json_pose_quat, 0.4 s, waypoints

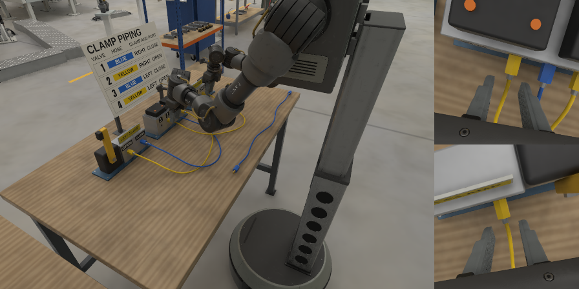R 573 -263 926, 21 -1 -98, -7 -100 0, 33. L 581 53 926, 25 0 -97, 0 -100 0, 33. Base. Camera -57 881 1572, 36 -70 -61, -89 -45 0
{"right": {"position": [0.573, -0.263, 0.926], "rotation": [0.004, 0.994, -0.032, 0.108], "gripper": 0.033}, "left": {"position": [0.581, 0.053, 0.926], "rotation": [0.001, -0.992, -0.002, -0.124], "gripper": 0.033}, "base": [0.000, 0.000, 0.000]}

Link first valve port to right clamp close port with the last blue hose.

{"right": {"position": [0.467, -0.302, 0.929], "rotation": [0.023, 0.975, -0.195, 0.106]}, "left": {"position": [0.480, 0.087, 0.929], "rotation": [0.020, -0.973, -0.165, -0.157]}}
